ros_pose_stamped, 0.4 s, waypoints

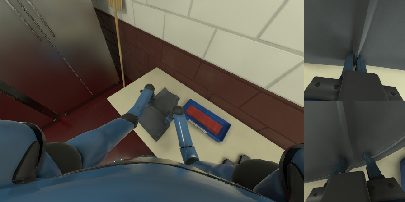R 464 -107 843, 15 15 -98, 75 -66 1, 51. L 612 62 838, 0 0 -100, -76 65 0, 11. Base. Camera 99 5 1647, 56 4 -83, 8 -100 0
right_pose: {position: {x: 0.4641, y: -0.1066, z: 0.8429}, orientation: {x: -0.905, y: -0.413, z: -0.099, w: 0.039}}
right_gripper: {position: 0.0515}
left_pose: {position: {x: 0.6116, y: 0.0616, z: 0.8384}, orientation: {x: -0.417, y: 0.909, z: -0.002, w: 0.002}}
left_gripper: {position: 0.0110}
base: {forward: 0.0000, left: 0.0000, turn_left: 0.000}

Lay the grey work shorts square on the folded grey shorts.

right_pose: {position: {x: 0.4604, y: -0.1111, z: 0.8419}, orientation: {x: -0.905, y: -0.413, z: -0.097, w: 0.038}}
left_pose: {position: {x: 0.6109, y: 0.0618, z: 0.8331}, orientation: {x: -0.417, y: 0.909, z: -0.002, w: -0.002}}
left_gripper: {position: 0.0063}
base: {forward: -0.0001, left: -0.0001, turn_left: 0.000}
